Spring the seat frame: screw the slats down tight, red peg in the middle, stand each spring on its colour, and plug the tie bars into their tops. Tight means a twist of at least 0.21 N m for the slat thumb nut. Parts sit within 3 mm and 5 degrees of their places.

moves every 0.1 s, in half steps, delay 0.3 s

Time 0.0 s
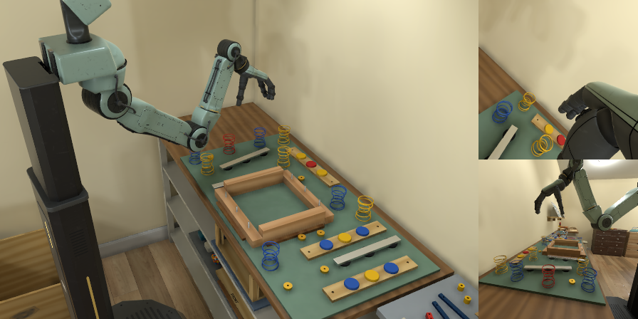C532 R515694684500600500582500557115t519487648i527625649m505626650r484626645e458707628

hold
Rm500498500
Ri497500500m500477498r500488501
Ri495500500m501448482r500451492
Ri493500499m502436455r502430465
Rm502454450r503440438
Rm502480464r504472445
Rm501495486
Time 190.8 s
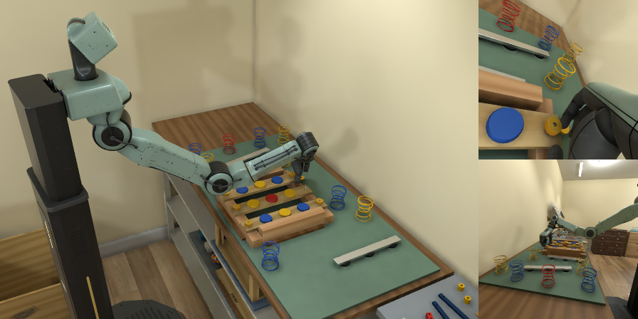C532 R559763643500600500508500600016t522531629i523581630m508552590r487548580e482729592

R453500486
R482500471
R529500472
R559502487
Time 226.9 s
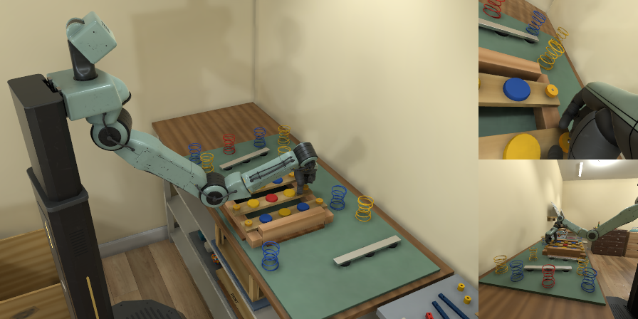C532 R562763621500600500525500597017t522531629i523582631m508552589r487549579e480734581

R476498531
R445498520
R449500496
R479502473
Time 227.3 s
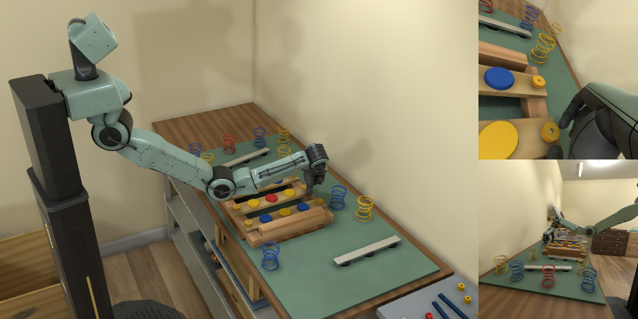C532 R569763623500600500525500597017t522531629i523581631m508552589r487549579e483729582

R524502466
R555500480
R550500502
R521500524
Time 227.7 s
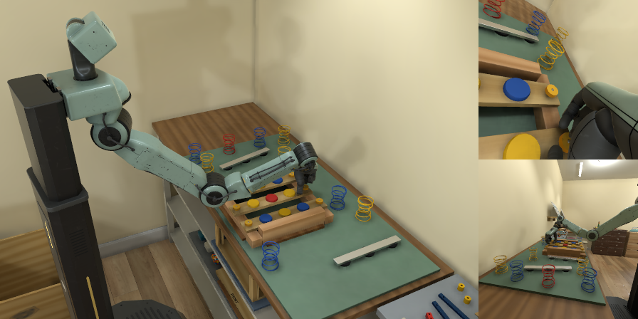C532 R562763621500600500525500597017t522531629i523582631m508552589r487549579e480734581

R477498533
R446498522
R450502498
R476502476t503501499
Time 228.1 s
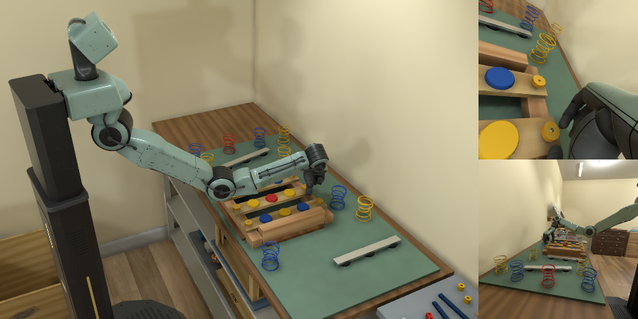C532 R569763623500600500525500597017t522531629i523581631m508552589r487549579e483729582

R523500467t501500500
R556502477
R556500500i499500500
R526502523
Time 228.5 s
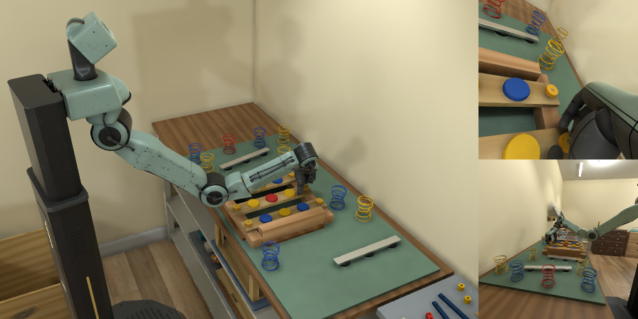C532 R562763621500600500525500597016t523531629i523581630m508552589r487549579e480734581

R479500532t499500500
R447496523499498498500
R465498507500484500500t502501499
R503500490500472500500
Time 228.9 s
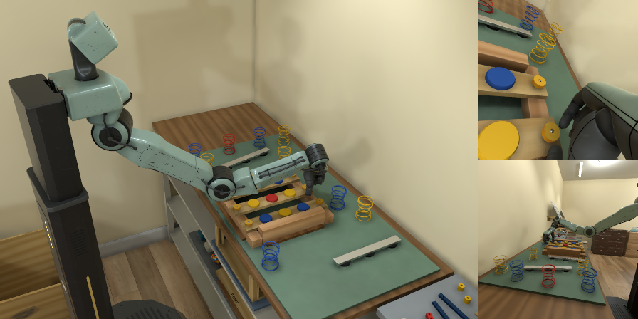C532 R570763623499600500525500597017t522531629i523582630m508552589r487549579e483729582

R516500485501480502500
hold
hold
hold
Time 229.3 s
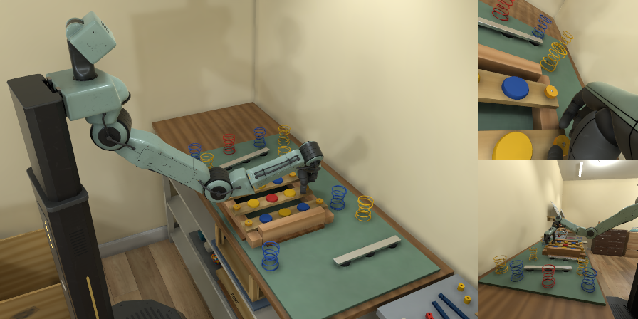C532 R565763623500600500513500599017t522531629i523582630m508552589r487549579e485728582

hold
hold
R502502499
R500502500
